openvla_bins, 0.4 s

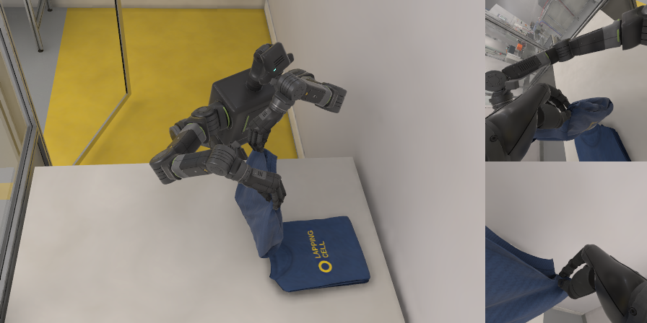R 102 118 1581, 33 77 55, 93 -17 -32, 0, tips 15 33 124, 21 47 124, 8 48 126, -13 47 122, -27 49 110. L 65 -56 1725, 8 82 57, 94 -26 23, 2, tips 15 -50 122, 21 -68 125, 4 -65 126, -13 -62 121, -28 -64 109. Base. Camera 2465, 8 -65 -76

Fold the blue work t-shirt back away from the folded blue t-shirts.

130 128 127 128 128 128 0 128 128 128 128 128 128 128 128 128 128 128 128 128 128 128 130 128 128 128 128 128 1 128 128 128 128 128 128 128 128 128 128 128 128 128 128 128 128 128 128
